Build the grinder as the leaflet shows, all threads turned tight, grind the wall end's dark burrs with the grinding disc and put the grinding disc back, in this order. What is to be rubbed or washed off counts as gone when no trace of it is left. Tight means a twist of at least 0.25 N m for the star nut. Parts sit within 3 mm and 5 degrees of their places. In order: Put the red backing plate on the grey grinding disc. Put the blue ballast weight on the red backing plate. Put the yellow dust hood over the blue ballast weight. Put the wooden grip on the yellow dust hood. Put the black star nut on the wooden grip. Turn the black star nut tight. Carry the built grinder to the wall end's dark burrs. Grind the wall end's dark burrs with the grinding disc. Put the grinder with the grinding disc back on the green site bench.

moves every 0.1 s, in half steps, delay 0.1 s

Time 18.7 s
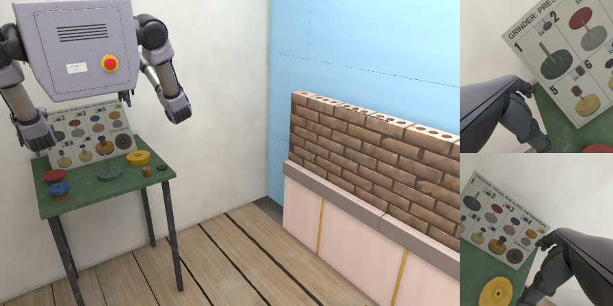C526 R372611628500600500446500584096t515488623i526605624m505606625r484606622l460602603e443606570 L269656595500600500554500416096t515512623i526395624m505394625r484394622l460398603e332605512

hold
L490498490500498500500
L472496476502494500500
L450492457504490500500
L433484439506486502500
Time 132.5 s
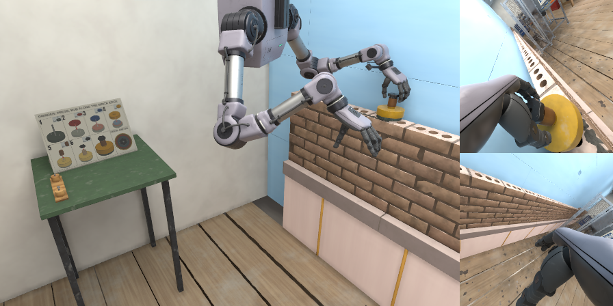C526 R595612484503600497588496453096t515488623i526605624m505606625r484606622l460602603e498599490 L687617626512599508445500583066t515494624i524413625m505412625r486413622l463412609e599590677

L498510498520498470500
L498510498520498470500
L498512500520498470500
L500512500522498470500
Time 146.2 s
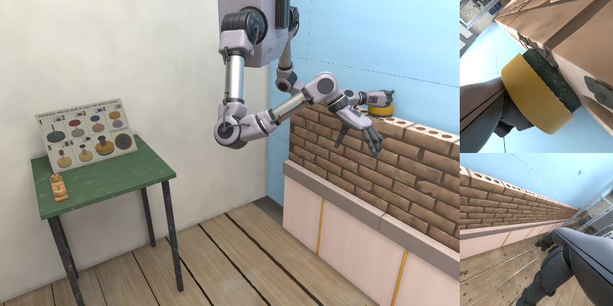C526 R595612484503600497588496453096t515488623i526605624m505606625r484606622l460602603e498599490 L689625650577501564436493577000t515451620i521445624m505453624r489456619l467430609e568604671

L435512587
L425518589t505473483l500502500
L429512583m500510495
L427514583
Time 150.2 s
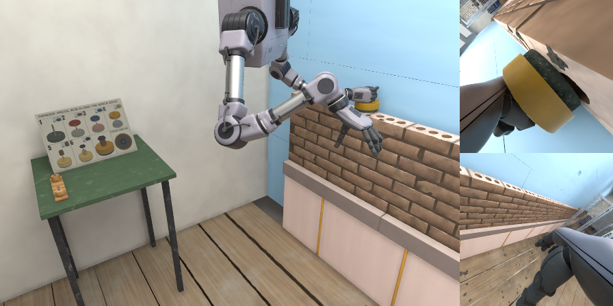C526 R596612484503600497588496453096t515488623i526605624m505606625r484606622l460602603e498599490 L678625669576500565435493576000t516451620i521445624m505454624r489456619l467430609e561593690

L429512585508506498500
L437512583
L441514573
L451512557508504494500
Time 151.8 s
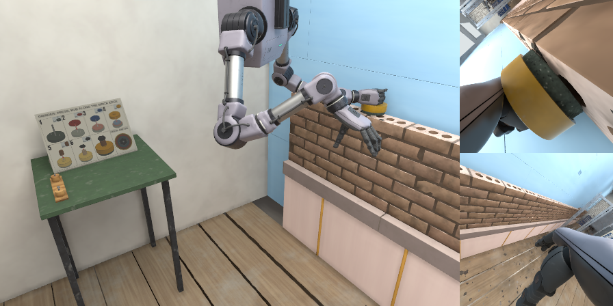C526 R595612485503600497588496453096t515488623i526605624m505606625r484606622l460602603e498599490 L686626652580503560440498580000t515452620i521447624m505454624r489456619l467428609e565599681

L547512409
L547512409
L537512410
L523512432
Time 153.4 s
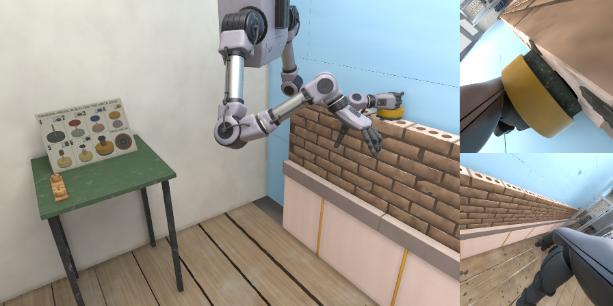C526 R595612485503600497588496453096t515488623i526605624m505606625r484606622l460602603e499599490 L698625637578500562438498578000t515452620i521446624m505454624r489456619l466427609e574608659

L517514440
L511514448500496494500
L498514476508494498500
L486514500514492502500t505471482
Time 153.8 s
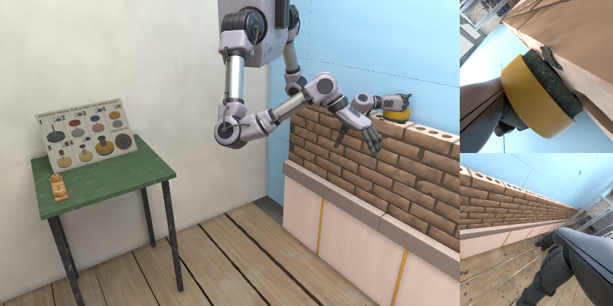C526 R595612485503600497588496453096t515488623i526605624m505606625r484606622l460602603e498599490 L702625629580501560440496580000t515452620i521446624m505455624r489456619l467428609e578608654

L474514524512492500500l500503500
L462514542
L455514548
L460514540506498494500
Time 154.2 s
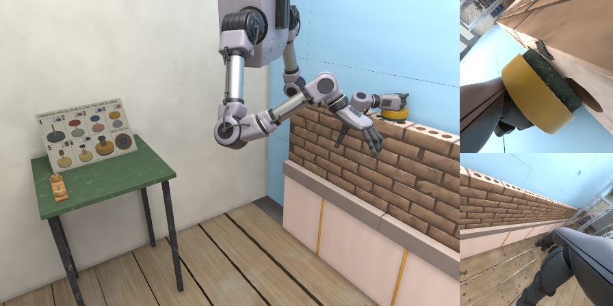C526 R595612484503600497588496453096t515488623i526605624m505606625r484606622l460602603e498599490 L699625634578501563438492578000t516450620i521445624m505454624r489456619l467429609e576608656

L472514514498502490500
L486514490492504488500
L500516468494504490500
L513514448
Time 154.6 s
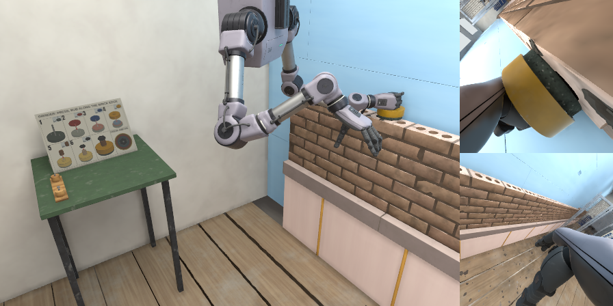C526 R595612485503600497588496453096t515488623i526605624m505606625r484606622l460602603e498599490 L697625637577500563437499577000t515451620i521445624m505454624r489456619l467427609e574608660

L517514442
L511514448502496494500
L496514476508494498500
L486514500514494502500
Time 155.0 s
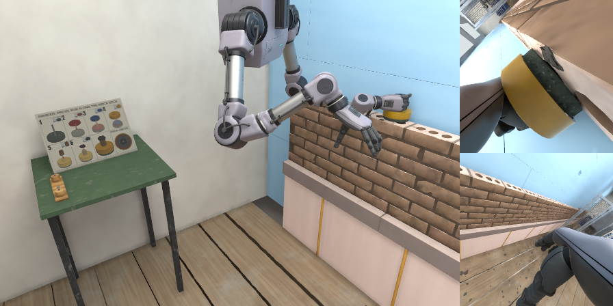C526 R595612485503600497588496453096t515488623i526605624m505606625r484606622l460602603e498599490 L703625629580501560440496580000t515451620i521446624m505455623r489456619l467428609e578608654

L472514524512492500500
L460514544
L453514547l500502500
L458516542
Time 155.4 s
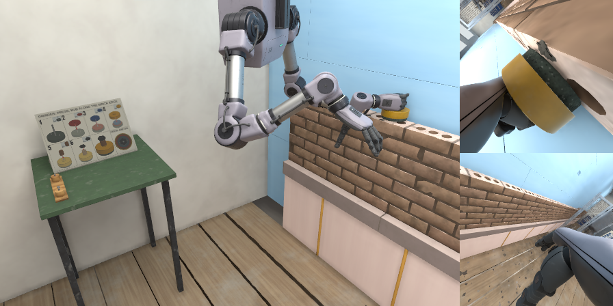C526 R596612483503600497588496453096t515488623i526605624m505606625r484606622l460602603e498599490 L699625634577501563437493577000t516450620i521445624m505454624r489456619l467430609e576608655

L472514514500504490500
L486514490492504486500
L500516466494504490500
L513514448498502494500
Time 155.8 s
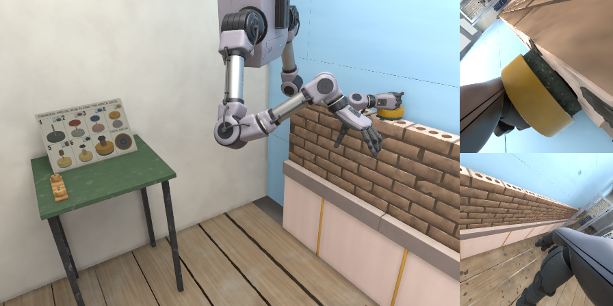C526 R595612485503600497588496453096t515488623i526605624m505606625r484606622l460602603e498599490 L697625637577500563437499577000t515451620i521445624m505455623r489456619l467428609e573608660

L517514442l500503501
L511514450500496494500
L498514476508496498500
L486514500516494500500l500503500
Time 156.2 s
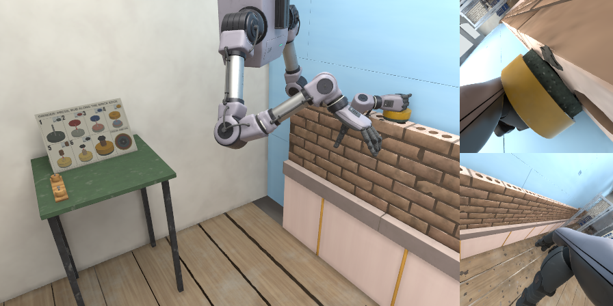C526 R595612485503600497588496453096t515488623i526605624m505606625r484606622l460602603e498599490 L702625630580501560440496580000t515451620i521445624m505455623r489456619l467427609e578608654

L472514524512492500500
L460514542508492496500l500502500
L455514548l500502500
L460514540506500496500
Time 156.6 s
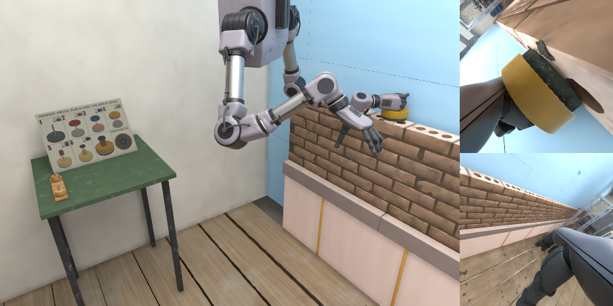C526 R595612483503600497588496453096t515488623i526605624m505606625r484606622l460602603e498599490 L699625634577501563437492577000t516450620i521444624m505455623r489456619l467429609e576608655

L472514514498502492500
L484514490492504486500
L500514468494504490500t505473483l500503500
L513514448l500503500
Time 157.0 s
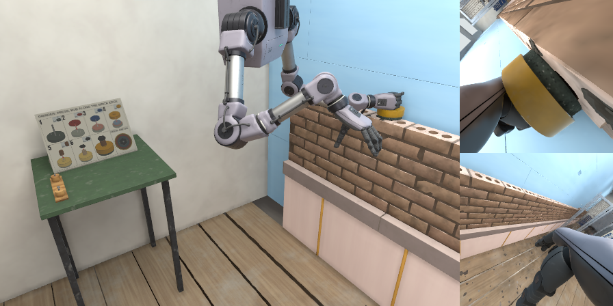C526 R595612485503600497588496453096t515488623i526605624m505606625r484606622l460602603e498599490 L697625637577500563437499577000t515450620i521445624m505455623r489456619l466427609e573608660

L517514442
L515514444
L511514446
L513514444
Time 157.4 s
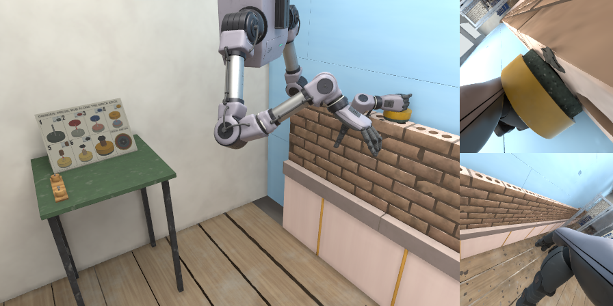C526 R595612485503600497588496453096t515488623i526605624m505606625r484606622l460602603e498599490 L704625627580501560440498580000t516451620i521445624m505455623r489456619l467427609e580608651

L504512458
L496512482
L494512492
hold
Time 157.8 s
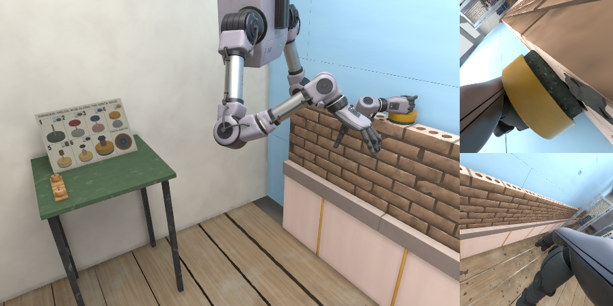C526 R595612484503600497588496453096t515488623i526605624m505606625r484606622l460602603e498599490 L705626623579500561439498579000t515451620i521446624m505455623r489456619l466427609e582609647

L492512496
L488512508506496500500
L480512528514494504500
L461512556512494502500i498519491
L445514579l500503500
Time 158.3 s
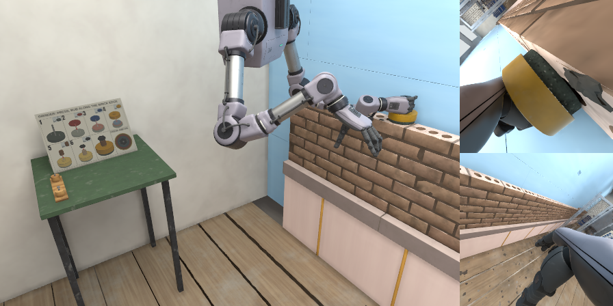C526 R595612483503600497588496453096t515488623i526605624m505606625r484606622l460602603e498599490 L705625624578500562438493578000t516450620i521445624m505455623r489456619l467428609e581609647

L441518575
L449516547504506498500i498521490
L478516498498506492500l500502500
L500516464494504488500
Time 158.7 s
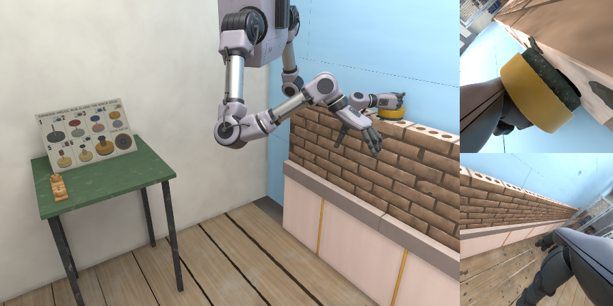C526 R595612484503600497588496453096t515488623i526605624m505606625r484606622l460602603e498599490 L697625637577501564436493577000t516449619i521444625m505455623r489456619l467429609e573608659

L490514486502504496500
L476514514512500502500
L482514498504496494500
L498516470494498488500
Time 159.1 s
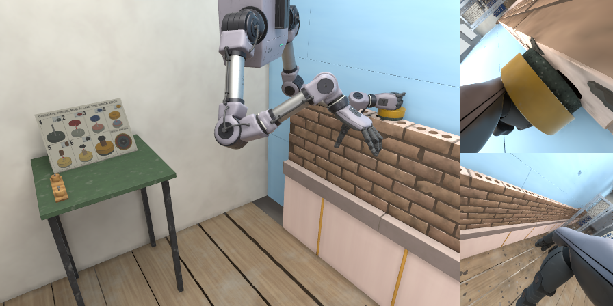C526 R596612484503600497588496453096t515488623i526605624m505606625r484606622l460602603e498599490 L698625636579501562438494578000t516449619i521444624m505455623r489456619l467429609e573608660

L486514490502502496500
L472514516512498502500
L482516498504496494500
L502516462494500488500
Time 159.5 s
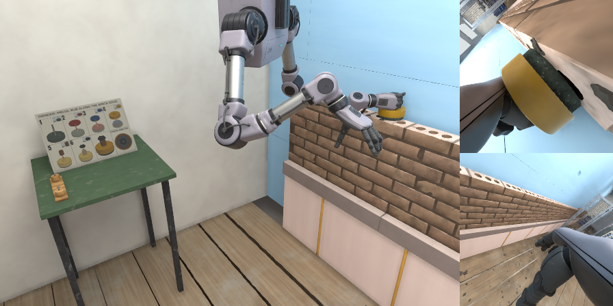C526 R596612484503600497588496453096t515488623i526605624m505606625r484606622l460602603e498599490 L698625636578501562438494578000t516449619i521444624m505455623r489456619l467429609e573608660

L517516434494502490500
L523514424
L509514444
hold
